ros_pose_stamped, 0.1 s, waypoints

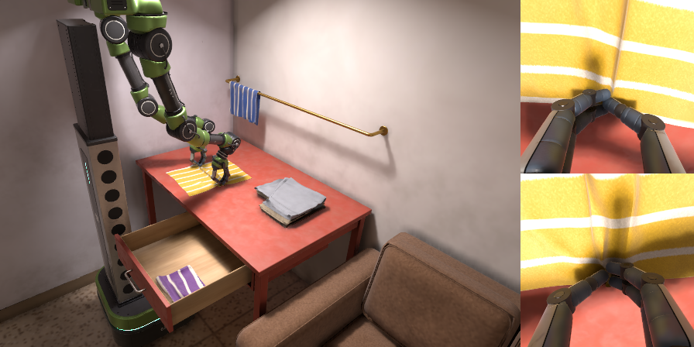R 430 -112 798, 3 1 -100, 100 -1 3, 0, tips 0 -7 142, 12 7 145, -12 9 145. L 425 133 799, 3 0 -100, -100 -4 -3, 0, tips 0 2 140, 12 -4 143, -12 -3 143. Base. Camera -394 -1556 1747, 53 70 -47, 81 -58 4
right_pose: {position: {x: 0.4298, y: -0.1120, z: 0.7985}, orientation: {x: 0.712, y: 0.702, z: 0.012, w: 0.008}}
right_gripper: {position: 0.0000}
right_thumb: {thumb_x: 0.0000, thumb_y: -0.0069, thumb_z: 0.1425}
right_index: {index_x: 0.0115, index_y: 0.0067, index_z: 0.1446}
right_middle: {middle_x: -0.0115, middle_y: 0.0086, middle_z: 0.1449}
left_pose: {position: {x: 0.4248, y: 0.1332, z: 0.7992}, orientation: {x: -0.722, y: 0.691, z: -0.008, w: 0.010}}
left_gripper: {position: 0.0000}
left_thumb: {thumb_x: 0.0000, thumb_y: 0.0025, thumb_z: 0.1405}
left_index: {index_x: 0.0115, index_y: -0.0041, index_z: 0.1434}
left_middle: {middle_x: -0.0115, middle_y: -0.0034, middle_z: 0.1435}
base: {forward: 0.0000, left: 0.0000, turn_left: 0.000}

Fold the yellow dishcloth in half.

right_pose: {position: {x: 0.4298, y: -0.1120, z: 0.8185}, orientation: {x: 0.712, y: 0.702, z: 0.025, w: 0.016}}
right_thumb: {thumb_x: 0.0000, thumb_y: 0.0099, thumb_z: 0.1336}
right_index: {index_x: 0.0115, index_y: -0.0060, index_z: 0.1382}
right_middle: {middle_x: -0.0115, middle_y: -0.0059, middle_z: 0.1387}
left_pose: {position: {x: 0.4248, y: 0.1332, z: 0.8192}, orientation: {x: -0.721, y: 0.690, z: -0.039, w: 0.046}}
left_thumb: {thumb_x: 0.0000, thumb_y: -0.0088, thumb_z: 0.1339}
left_index: {index_x: 0.0115, index_y: 0.0060, index_z: 0.1385}
left_middle: {middle_x: -0.0115, middle_y: 0.0081, middle_z: 0.1383}
base: {forward: -0.0003, left: 0.0009, turn_left: -0.001}
